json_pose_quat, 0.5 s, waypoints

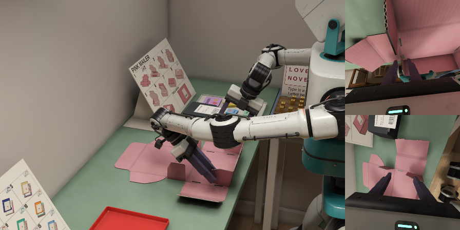R 411 -133 103, 42 -1 -91, -91 1 -42, 79. L 416 91 43, -69 1 -73, -2 -100 0, 34. Base. Camera 155 1489 969, 25 -86 -44, -96 -27 -1
{"right": {"position": [0.411, -0.133, 0.103], "rotation": [0.148, -0.687, 0.694, -0.154], "gripper": 0.079}, "left": {"position": [0.416, 0.091, 0.043], "rotation": [0.004, -0.929, 0.009, 0.369], "gripper": 0.034}, "base": [0.000, 0.000, 0.000]}

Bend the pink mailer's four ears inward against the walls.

{"right": {"position": [0.424, -0.134, 0.094], "rotation": [0.151, -0.686, 0.694, -0.156], "gripper": 0.080}, "left": {"position": [0.527, 0.089, 0.039], "rotation": [0.004, -0.981, 0.008, 0.193]}}
